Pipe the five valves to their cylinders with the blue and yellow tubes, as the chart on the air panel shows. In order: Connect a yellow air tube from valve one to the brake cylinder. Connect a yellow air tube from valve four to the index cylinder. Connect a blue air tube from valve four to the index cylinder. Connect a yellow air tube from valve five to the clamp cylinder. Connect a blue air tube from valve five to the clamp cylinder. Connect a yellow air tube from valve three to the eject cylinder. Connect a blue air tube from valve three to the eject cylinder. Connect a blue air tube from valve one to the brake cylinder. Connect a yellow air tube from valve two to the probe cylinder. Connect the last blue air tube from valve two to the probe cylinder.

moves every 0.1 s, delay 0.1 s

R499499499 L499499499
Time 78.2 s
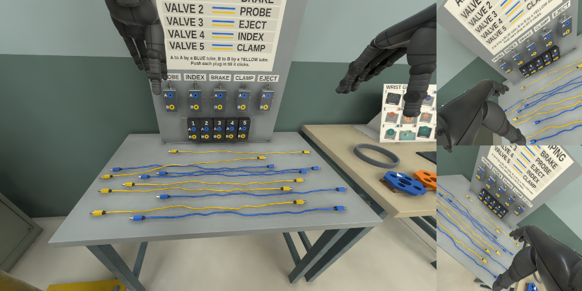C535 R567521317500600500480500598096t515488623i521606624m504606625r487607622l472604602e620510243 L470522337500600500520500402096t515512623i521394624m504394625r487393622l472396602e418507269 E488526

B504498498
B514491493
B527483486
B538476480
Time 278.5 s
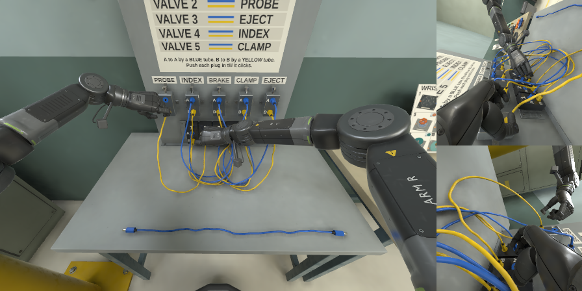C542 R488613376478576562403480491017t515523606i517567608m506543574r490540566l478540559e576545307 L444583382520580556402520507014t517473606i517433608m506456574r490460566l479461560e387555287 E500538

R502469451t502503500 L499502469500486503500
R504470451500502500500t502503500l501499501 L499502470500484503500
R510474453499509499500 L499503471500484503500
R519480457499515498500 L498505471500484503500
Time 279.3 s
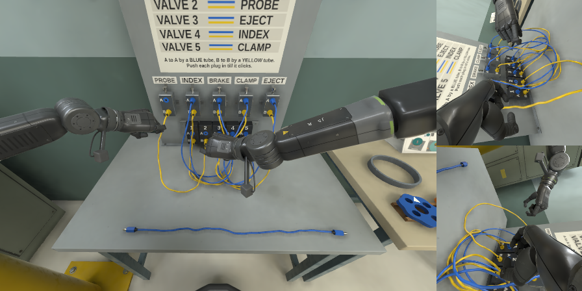C542 R504600346501577564404484521013t517527606i517567608m506543574r490540566l479539560e590522295 L441589361489580558407512466013t517473606i517433608m506456574r490460566l479461560e373546268 E500538

R548511484499521497500e534521491 L495514475500483503500
R548511485498520497500e535530491 L495513476500483503500
R548510485499520496500e534530490 L495514477500483503500
R548510485499520496500e529527489 L495515478500484503500
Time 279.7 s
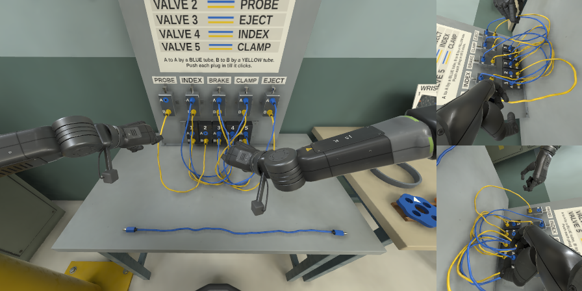C542 R525604339523577559414488549013t517527606i517567608m506543574r490540566l479539560e603531290 L438595350471580553417508444013t517473606i517433608m506456574r490460566l479461560e370547264 E500538

R548511484499521496500e523519489 L495517478500484503500
R547511484499521497500e522519488 L494517478500483503500
R546510485499520497500e520520487 L494517478500483504500
R547510485499520497500 L495516478500483504500
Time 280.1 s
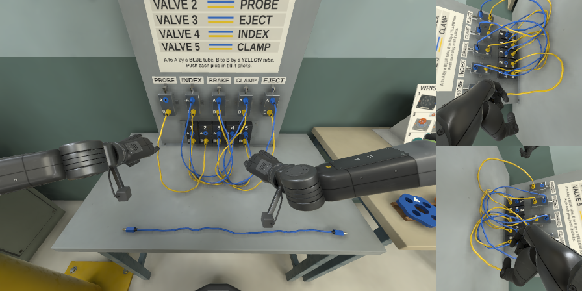C542 R542608333539577550428492569013t517527606i517567608m506543574r490540566l479539560e613539285 L435601343459578547430505429013t517473606i517433608m506456574r490460566l479461560e370550265 E500538

R547510485499520496500 L495517478500484504500
R547510485500521496500e518520485 L495517478500484503500
R547510485500521496500 L495517478500484503500
R548511485499521497500 L495517477500483503500
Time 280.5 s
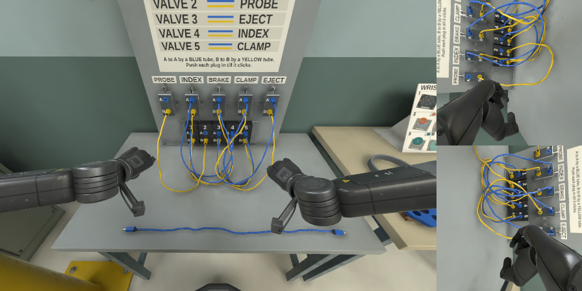C542 R560612327554575537449495586013t517527606i517567608m506543574r490540566l479539560e620546279 L432608334447576536446503416013t517473606i517433608m506456574r490460566l479461560e372553269 E500538

R548510485499520497500e517518478 L495517478500483504500
R547510485499520497500e515518478 L494517478500483504500
R546510485499520496500e514512480 L494518479500484504500
R546511485499520496500 L494519480500484504500
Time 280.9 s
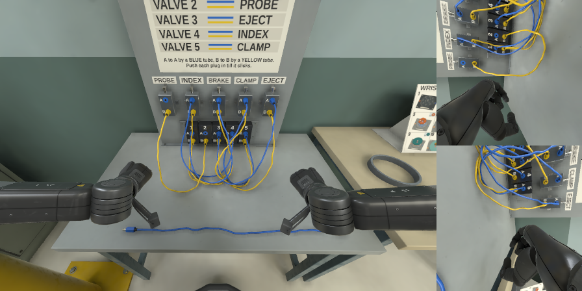C542 R579616321565574519474498596013t517527606i517567608m506543574r490540566l479539560e626553270 L429615325437574523467501406013t517473606i517433608m506456574r490460566l479461560e377557277 E500538

R545512485499520497500 L495521482500484503500
R543515486499520497500 L496522483500483503500
R536519488499518497500 L497523486500483503500
R527523491499515497500 L497523490500485504500e519517519
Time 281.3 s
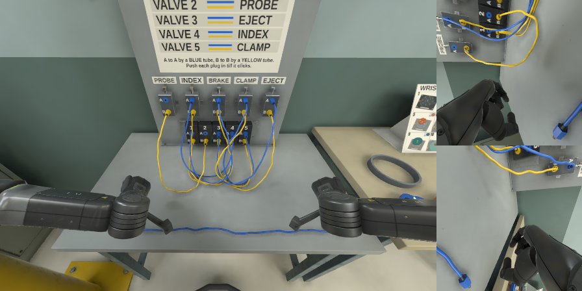C542 R596622315570571501499500600013t517527606i517567608m506543574r490540566l479539560e630556263 L427623318430571509488501401013t517473606i517433608m506456574r490460566l479461560e383564284 E500538

R515524495500511498500 L498522495500489503500
R506522498500507498500 L499519498500494502500
R500514500500503499500 L499512499499497500500
R499505500
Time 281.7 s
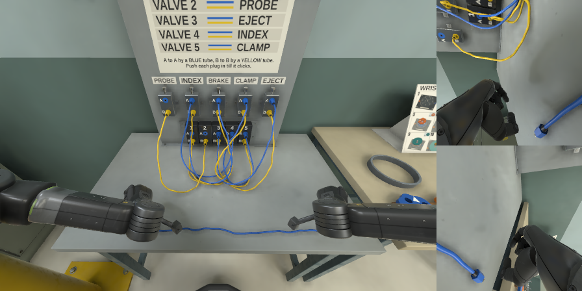C542 R600631313572569492511500599013t517527606i517567608m506543574r490540566l479539560e628560266 L426631316428569500499500400013t517473606i517433608m506456574r490460566l479461560e388569288 E500538

hold
hold
L500499500
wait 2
R499499501 L499500501
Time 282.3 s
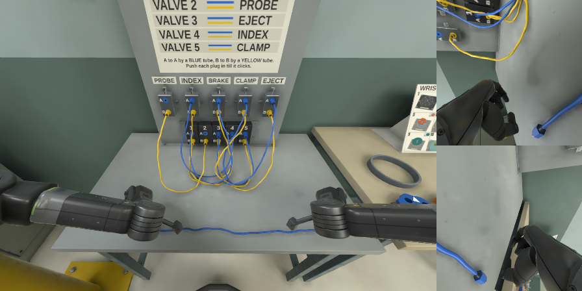C542 R600631313571570492510500599013t517527606i517567608m506543574r490540566l479539560e628560267 L426631316428569500499500400013t517473606i517433608m506456574r490460566l479461560e387569288 E500538

hold
hold
R499499499 L499499500
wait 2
B496500500
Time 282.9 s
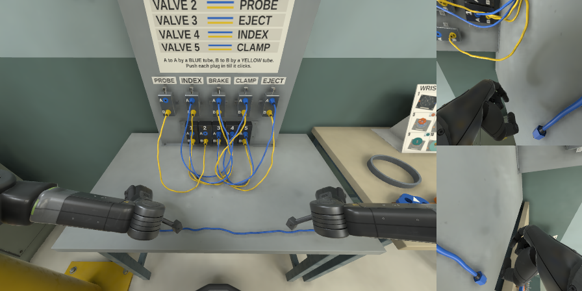C542 R599631313571570492510500599013t517527606i517567608m506543574r490540566l479539560e628560267 L426631317428569500499500400013t517473606i517433608m506456574r490460566l479461560e387569288 E500538

B485500500
B471500500
B463500500
B466500500
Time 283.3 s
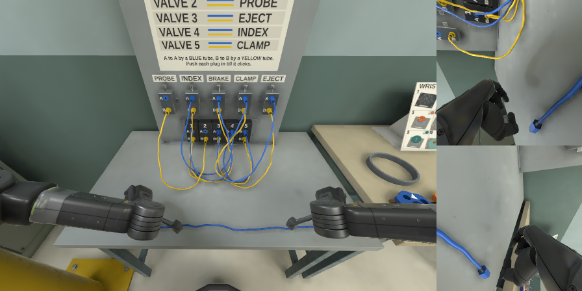C542 R599631312571570492511500599013t517527606i517567608m506543574r490540566l479539560e628560265 L426631316428569500499500400013t517473606i517433608m506456574r490460566l479461560e387569286 E500538

B480500500
L500502505500500500500
R499503509
hold
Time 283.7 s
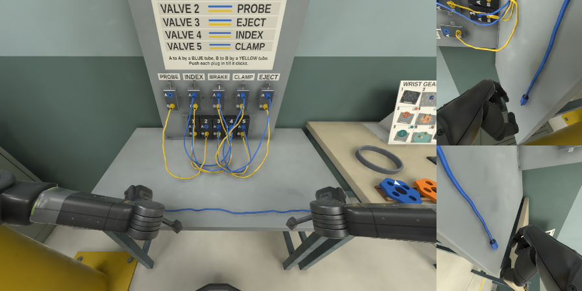C542 R599631314572569492510500599013t517527606i517567608m506543574r490540566l479539560e627560268 L426632318428569501499500400013t517473606i517433608m506456574r490460566l479461560e387569288 E500538

hold
hold
hold
hold
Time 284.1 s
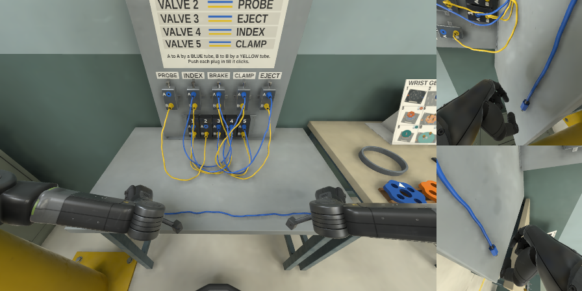C542 R599631313571570492510500599013t517527606i517567608m506543574r490540566l479539560e628560267 L426631317428569501499500400013t517473606i517433608m506456574r490460566l479461560e387569288 E500538

hold
R499506501 L500506501500501500500
R498512500 L500512500
R498516500500499500500 L500517499500502500500
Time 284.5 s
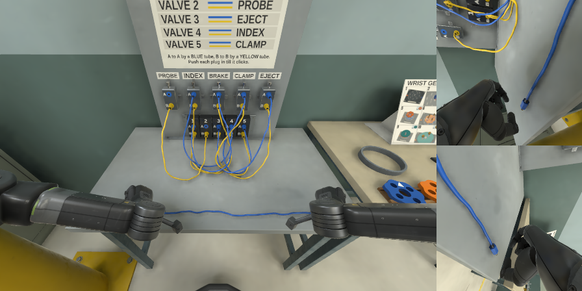C542 R599634313572569492511500599013t517527606i517567608m506543574r490540566l479539560e627561268 L426634317428569501498500400013t517473606i517433608m506456574r490460566l479461560e388570288 E500538

R499517500 L500517499
R499516500500499500500 L500516500
R499516499e498513501 L500515499
R500512499e499512499 L500512499
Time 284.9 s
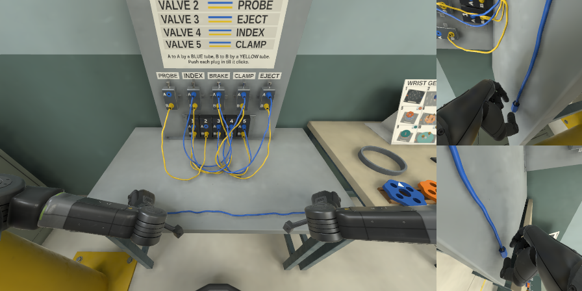C542 R599639314572569493509500600013t517527606i517567608m506543574r490540566l479539560e626565270 L426639317428569502497500400013t517473606i517433608m506456574r490460566l479461560e389574288 E500538

R500509499 L500509499
R500504500 L500505500
hold
hold
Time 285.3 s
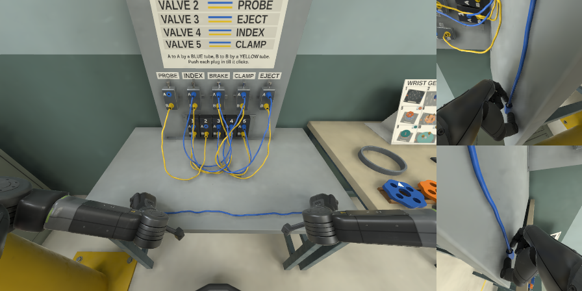C542 R599642314572569493510500600013t517528606i517567608m506543574r490540566l479539560e626567270 L427642317428569503497501400013t517473606i517433608m506456574r490460566l479461560e389575288 E500538

Rt501502500i500497500 Lt501498500i500503500
Rt501504500i501495500 Lt501496500i501505500
hold
Ri501495500 Lt501497500i501505500
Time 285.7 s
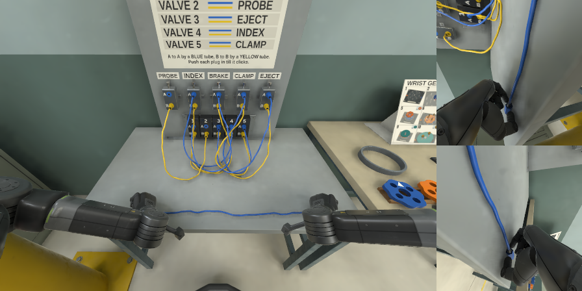C542 R599642314572570494509499600009t517530606i518565607m506543574r490540566l479539560e626567270 L427642317428569503497501400009t517470606i518435608m506456574r490460566l479461560e389575288 E500538

Rt501502500i501495500 Li501505500
Lt501498500
Rt500502500i500495500 Lt501498500i501505500
Rt500499500i500499500 Lt500497500
Rt501506497i501493496m500500499r500500498l500501499 Lt501498499i501503498
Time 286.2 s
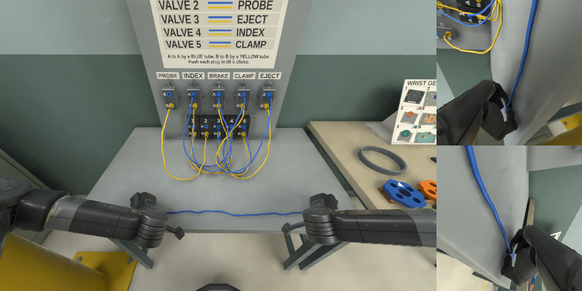C542 R599642314572570494509499600006t517532606i518562608m506543574r490540566l479539560e626567270 L427642318428569503497501400005t517468606i518438608m506456574r490460566l479461560e389575288 E500538

Rt502515492i503485491m500500497r500500497l500500497 Lt502490495i502511494m500500497r500500497l500500498
Rt503521489i504480488r500500497l501500497 Lt503482490i504518489l501500497
Rt503519490i504481489m500500497r500500497l501500497 Lt503480489i504519488m500500497r500500497
Rt503519490i504481489m500500497r500500497 Lt503480489i504520489m500500497r500500497l501499497
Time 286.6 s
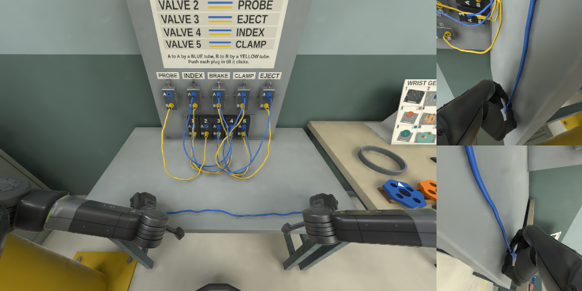C542 R599642314572570494509500600002t518535605i519560606m506543571r490540563l479539557e626567270 L427642317428569503497501400002t517465605i518440606m506456571r490460563l479461557e389575288 E500538

Rm500500497r500500497l500500498 L499501499499500500500m500500497r500500497
Rm500500497r500500497l500500498 Lm500500497r500500497l500500498
Ri504480488m500500497l500501498 L499502499i504520488m500500497r500500497l500500498
Rm500500497r500501497l500501498
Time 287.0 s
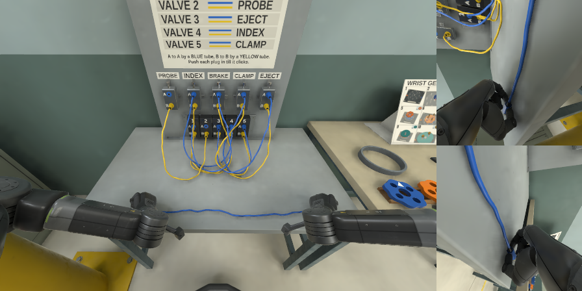C542 R599642314571570494509500600001t518535605i518560607m507543567r490540560l479539554e626567270 L427642317428570503497501400001t518465605i518440607m506456568r490460560l479460555e389575288 E500538

Lm500500497r500499497l500499498
R500498499t502519489m500501498l500501498 L499498499
R500490499 L499490499
R499479501i504480487m500501498r500501499 L500479501i504520487m500499498r500499499l500499499e497487501
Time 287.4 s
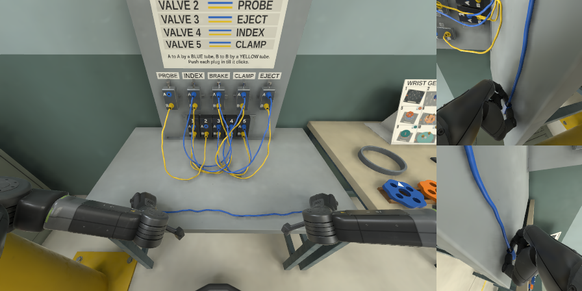C542 R599641314571570493509500600002t518535606i519560607m507544564r490540557l478541552e626566269 L427641317428570502497500400001t518465606i518441608m506456564r490459557l478459552e389574288 E500538

R497469504t501515491i503484490m500501498l500501499 L503470505t501485491i503516490l500499498e498482503
R494469507t501511494i502487493m500501498r500501498 L505469507t500489494i502512493m500499498r500499498e500483504
R493473509t501507496i502491495l500501499 L506472509t500493496i501509495m500499498l500499499e501487504
R494481508i502491495r499501499 L505481508m500499499r499499499e502491504
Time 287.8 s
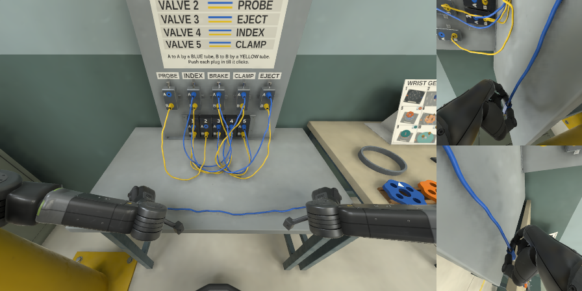C542 R597630316572570493509500600003t518535606i518559607m507545562r490542556l478542551e627562269 L428630320428569502497500400002t518465606i518441608m506455562r490458555l478458550e388568289 E500538

Rr499502500 L503490505e502494503
R498496501
hold
hold
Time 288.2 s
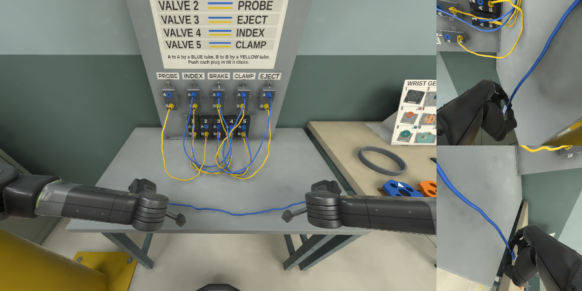C542 R596628317572569493509500600003t518534606i519559607m507545562r490543556l478542550e626561269 L429628321428569502497500400003t518466605i518441607m506454562r490457555l478458550e389567290 E500538

hold
hold
L499500499
L499500498
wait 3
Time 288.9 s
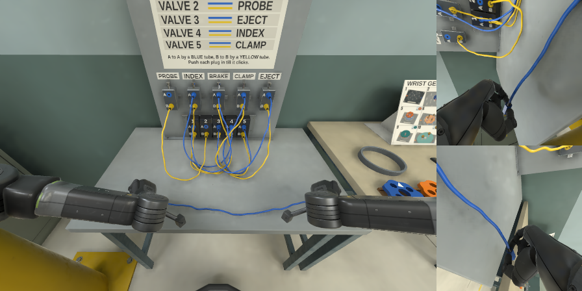C542 R596628317572569493509500600003t518534606i519559607m507545562r490543556l478542550e626561269 L429628321428569502497500400003t518466605i518441607m506454562r490457555l478458550e389567290 E500538

B504500500
B515500500
B528500500
B534500501
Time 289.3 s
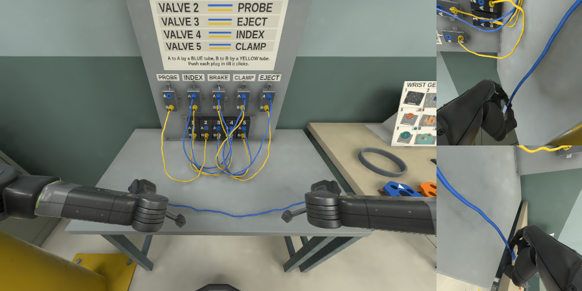C542 R596628318572570494509500600003t518534606i519559607m507545562r490543556l478542550e626561269 L429628321428569503497501400003t518466605i518441607m506454562r490457555l478458550e389567290 E500538

B529500501
B515500500
hold
hold
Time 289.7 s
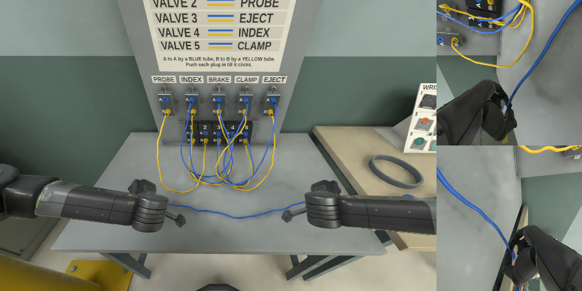C542 R596628316572570493509500600003t518534606i519559607m507545562r490543556l478542550e627561268 L429628319428569502497500400003t518466605i518441607m506454562r490457555l478457550e389567288 E500538

hold
hold
hold
hold
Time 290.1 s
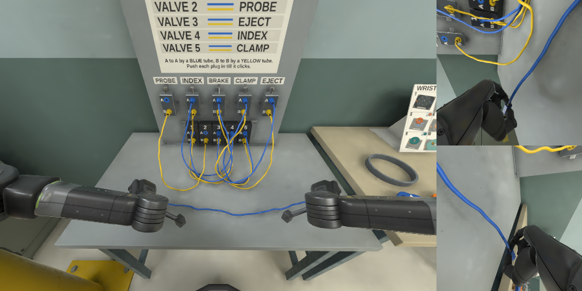C542 R596628317572569493509500600003t518534606i519559607m507545562r490543556l478542550e626561269 L429628320428569502497500400003t518466605i518441607m506454562r490457555l478457550e389567289 E500538

L500499500
hold
hold
hold
